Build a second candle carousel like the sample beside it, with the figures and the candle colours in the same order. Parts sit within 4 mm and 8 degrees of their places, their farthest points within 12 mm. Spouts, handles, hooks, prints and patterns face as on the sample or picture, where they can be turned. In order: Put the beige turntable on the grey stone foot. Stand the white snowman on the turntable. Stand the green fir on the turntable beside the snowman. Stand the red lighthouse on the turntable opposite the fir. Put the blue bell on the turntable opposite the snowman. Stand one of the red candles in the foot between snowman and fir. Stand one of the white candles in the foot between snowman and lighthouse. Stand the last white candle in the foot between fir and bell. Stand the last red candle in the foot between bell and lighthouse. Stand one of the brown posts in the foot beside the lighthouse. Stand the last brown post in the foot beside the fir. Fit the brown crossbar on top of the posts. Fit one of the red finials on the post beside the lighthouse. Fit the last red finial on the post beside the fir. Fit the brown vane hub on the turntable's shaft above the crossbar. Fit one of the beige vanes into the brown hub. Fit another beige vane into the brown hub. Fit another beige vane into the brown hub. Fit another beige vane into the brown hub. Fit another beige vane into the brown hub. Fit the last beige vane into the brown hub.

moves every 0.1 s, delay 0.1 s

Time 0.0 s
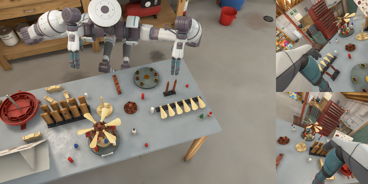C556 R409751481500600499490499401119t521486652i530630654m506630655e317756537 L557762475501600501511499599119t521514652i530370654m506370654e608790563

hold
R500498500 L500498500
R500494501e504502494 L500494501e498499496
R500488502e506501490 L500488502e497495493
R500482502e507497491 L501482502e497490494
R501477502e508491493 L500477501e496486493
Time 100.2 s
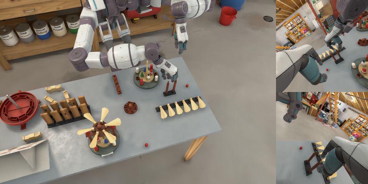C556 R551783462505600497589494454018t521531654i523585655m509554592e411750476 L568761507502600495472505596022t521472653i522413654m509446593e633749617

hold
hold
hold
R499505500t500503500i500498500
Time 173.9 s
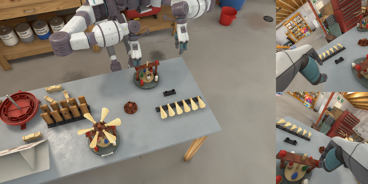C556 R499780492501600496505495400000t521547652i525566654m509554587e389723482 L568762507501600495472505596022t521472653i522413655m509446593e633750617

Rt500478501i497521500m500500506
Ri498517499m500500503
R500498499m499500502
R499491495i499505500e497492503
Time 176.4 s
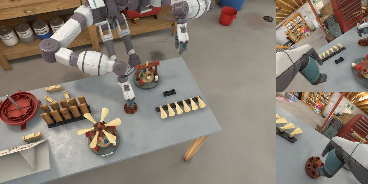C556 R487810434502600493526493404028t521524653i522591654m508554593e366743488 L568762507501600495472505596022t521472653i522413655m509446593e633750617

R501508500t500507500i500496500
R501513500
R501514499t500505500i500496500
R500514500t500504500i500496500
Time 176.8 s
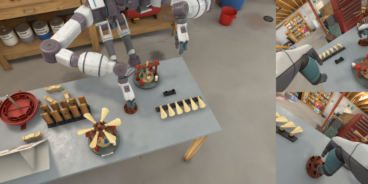C556 R487813434502600493526493404020t521531653i522588655m508554593e366744488 L568762507501600495472505596022t521472653i522413655m509446593e633750617

R500511500t500504500i500496500
R500507500t500504500i500496500
R500504500t500504500i501496500
Rt500504500i501495500
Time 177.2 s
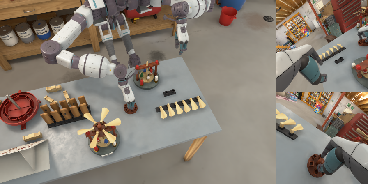C556 R487817434502600493526493404014t521535653i523584655m508554593e366746487 L568762507501600495472505596022t521472653i522413655m509446593e633750617

Rt500504500i501495500
R500501500t500505500i500496500
Rt500502500i500496500e500498500
Rt500507498i500494498m500500499
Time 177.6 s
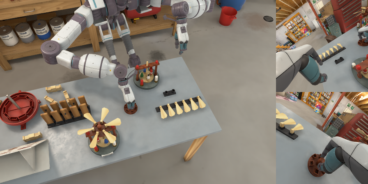C556 R487818434502600493526493404008t521539654i523580655m508554593e366747487 L568762507501600495472505596022t521472653i522413655m509446593e633750617

R500498500500499500500t501514495i502486495m501500496
R502488504t502521493i503480493
R505474510500497500500m500500496e498489501
R510462523500494500500m500500496e497481502
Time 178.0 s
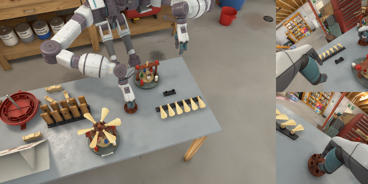C556 R488815435502600493528493404006t521540653i523578654m509554590e366746487 L568762507501600495472505596022t521472653i522413655m509446593e633750617

R515457534500491500500m500500496e498479502
R519454542500489500500m500500496e501479501
R520456544501488500500e503481500
R521455545501488500500m500500496e505480500
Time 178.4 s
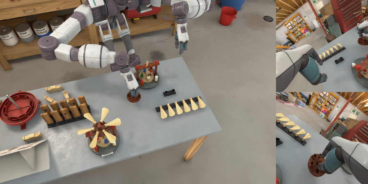C556 R494798449503600493540492409006t521540653i523578654m509554585e366738488 L568762508501600495472505596022t521472653i522413655m509446593e633750617

R521454545501488500500e509479499
R521453546501488500500m500500496e511476499
R521454546501488500500e511475499
R521457546501488500500m500501498e516477498
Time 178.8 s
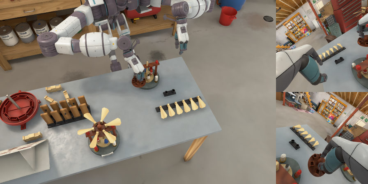C556 R502779467505600494554492416006t521540653i523578654m509554581e368730488 L568762507501600495472505596022t521472653i522413655m509446593e633750617

R521459545501488500500e516478498
R520468544501488500500e517480498
R519480542501488500500e518484498
R517491536500490500500e518492496
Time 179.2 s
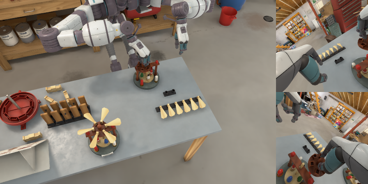C556 R511765485505600495567493426006t521540653i523578654m509555579e374721487 L568762508501600495472505596022t521472653i522413655m509446593e633751617

R514500530501492500500e516496496
R510505521501495500500
R506504513501496500500
R502503506
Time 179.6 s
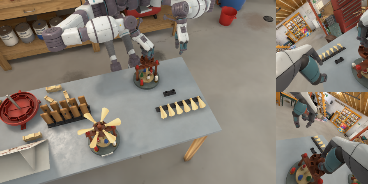C556 R516765496505600495574493433006t521540653i523578654m509555579e381718486 L568762507501600495472505596022t521472653i522413655m509446593e633750617

hold
hold
hold
hold
R501503499500505500500
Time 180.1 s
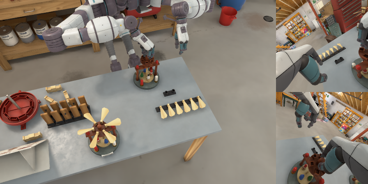C556 R516765497505600496575493434006t521540653i523578654m509555579e381718485 L568762507501600495472505596022t521472653i522413655m509446593e633750617

R501506499501509500500
R501507500501508500500
R501506500t504520493m500501499
R500505499
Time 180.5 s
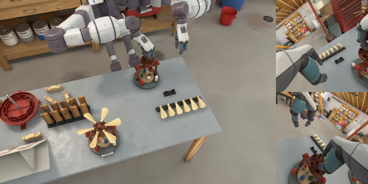C556 R517767497505600497569494428006t521540653i523578654m509555579e383718485 L568762507501600495472505596022t521472653i522413655m509446593e633750617

R500506500
R500508500
R500511501
R500512501
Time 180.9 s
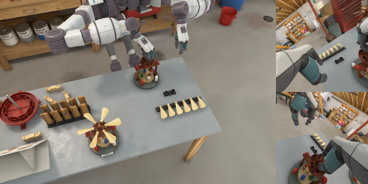C556 R517770497505600497569494428006t521540653i523578654m509556579e384719484 L568762507501600495472505596022t521472653i522413655m509446593e633750617

R500514501
R501514500e502503499
R501515500500500501500
R500515500
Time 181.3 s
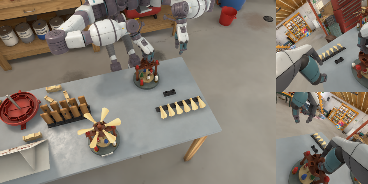C556 R517774497505600496569494428006t521540652i523578654m509556579e384721484 L568762507501600495472505596022t521472653i522413655m509446593e633750617

R500515500
R500511500
Rt502519494
R500502499
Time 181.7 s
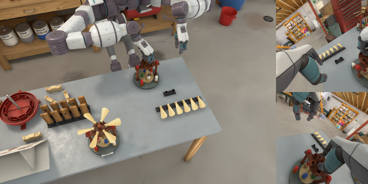C556 R517777497505600496569494428006t522541652i523578654m509556579e385723483 L568762508501600495472505596022t521472653i522413655m509446593e633750617

R500499499
R500498499
hold
R500499500
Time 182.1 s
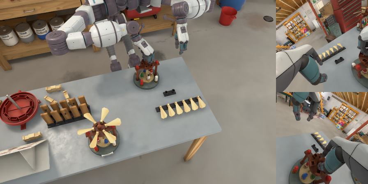C556 R517777497504600496569495428006t521540652i523578654m509556579e385723483 L568762507501600495472505596022t521472653i522413655m509446593e633750617

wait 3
R500500500t501510497i502490497
R500501500t501500500i500499500
Rt500499500i500501500
hold
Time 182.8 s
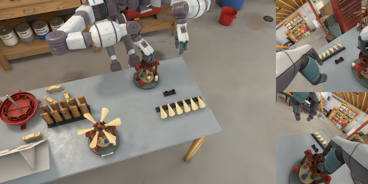C556 R517777497504600496569494428008t521539653i523579654m509556579e385723483 L568762507501600495472505596022t521472653i522413655m509446593e633750617

Rt500500499i500501500
R500499500t500499500i500501500
R500488499t500495500i499505500m500500501
R501476498500499500500t500492501i499506500m500499506e499486504
R505471492500496500500i499504500m500500507e497486504
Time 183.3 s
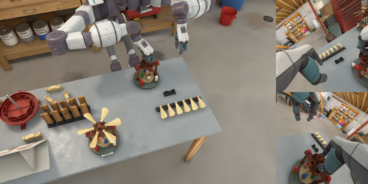C556 R517775497504600496569494428012t521537653i523582654m509556579e385722483 L568762507501600495472505596022t521472653i522413655m509446593e633750617

R510476484500493499500t500497500i500501500m500500507e497492503
R516491472501488499500t500499500m500500504
R520506463501484499500m500500503
R524522456501482500500m500500503
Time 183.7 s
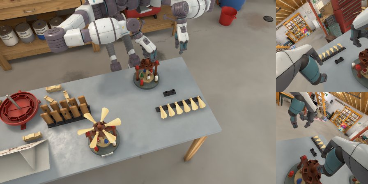C556 R520766491505600497575494435019t521531653i523586655m509555586e384719484 L568762508501600495472505596022t521472653i522413655m509446593e633750617

R526532452501480499500e511527492
R528538451502479499500m500500503e516529491 Le500500500
R528538450501479499500e521532490
R528536450501479499500m500500502e528531490
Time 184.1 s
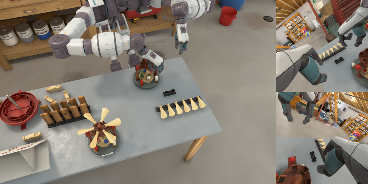C556 R530777473505600500590496457020t521530653i523586655m509555589e388730481 L568763507501600496472504596022t521472653i522413655m509446593e633751616

R527540452501479499500m500500502e534535490
R528540452501480499500e537536492
R527541454501481499500m500499502e542537494
R524537459500482499500e542533497
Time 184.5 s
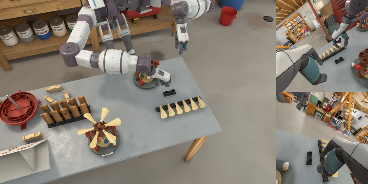C556 R541792453504600504599496485020t521530653i523586655m509555592e402743477 L568762508501600495472505596022t521472653i522413655m509446593e633751617

R520535466500484499500e541530499
R516529473500488500500
R513523478499491500500
R509515485499494500500
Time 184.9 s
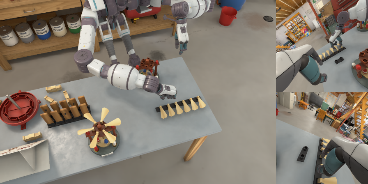C556 R550806439504600506600496507019t521530653i523585655m509554593e419755476 L568762507501600495472505596022t521472653i522413655m509446593e633750617

R505510491499496500500
R502504496
hold
hold
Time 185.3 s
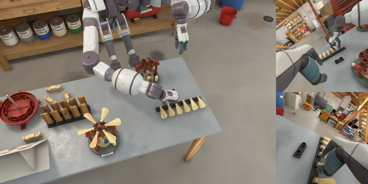C556 R552811434503600506599496514019t521530653i523585655m509554593e426759477 L568762507501600495472505596022t521472653i522413655m509446593e633750617

hold
hold
R500504499t500503500i500498500
R499508499t500505500i500496500
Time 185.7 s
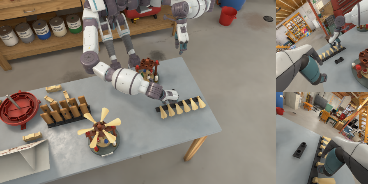C556 R552811434503600505599496514019t521530653i523585655m509554593e426759476 L568762507501600495472505596022t521472653i522413655m509446593e633750617

R499512499
R499513500t500504500i500496500
R500513500t500503500i500496500
R500511500t500503500i500496500
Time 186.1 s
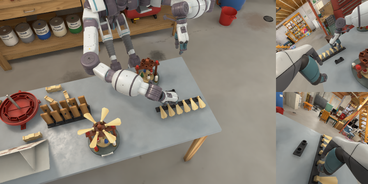C556 R552815434503600506599496513012t521536653i523581655m509554593e426761477 L568762507501600495472505596022t521472653i522413655m509446593e633750617

R500507500t500503500i501496500
R500504500t500504500i501496500
Rt500504500i501496500
Rt500504500i500496500
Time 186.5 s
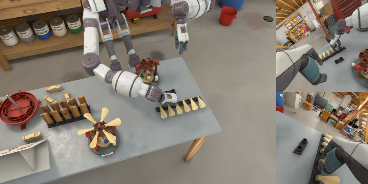C556 R552818434503600505599496514005t522540653i524576655m509554593e426763477 L568762507501600495472505596022t521472653i522413655m509446593e633750617

Rt500504500i500496500
Rt500504500i500496500
Rt499504500i500498500
R500499500t500506498i501494498m500500498e500495499
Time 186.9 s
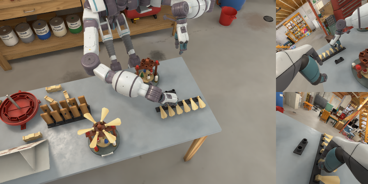C556 R552818434503600505599496513000t522543653i524573655m509554593e426763477 L568762507501600495472505596022t521472653i522413655m509446593e633750617

R500490500t501513495i502486495m500499496
R499479502t503519493i504480492
R494469510500502500500t502519493m500500496
R487465518500505500500i503480493m500500496
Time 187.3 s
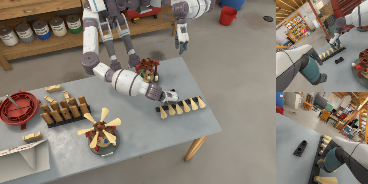C556 R552813434503600505599496513000t522545653i525571654m509553590e426760477 L568762507501600495472505596022t521472653i522413655m509446593e633750617

R479460528499507500500m500500496e458473498
R474458536499509500500m500500496e451469500
R470459542499511500500m500500496e448467503
R470461544500511500500e450471506
